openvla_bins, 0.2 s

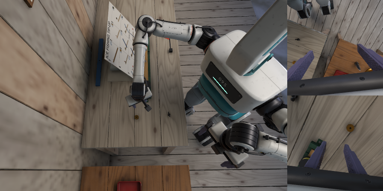R -25 48 1057, 0 29 96, -91 41 -12, 52. L 271 206 718, 4 38 92, 51 78 -35, 128. Base. Camera 1074, -4 -38 -92

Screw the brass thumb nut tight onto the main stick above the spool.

120 156 120 117 133 127 103 128 128 128 128 128 128 255 128 128 128
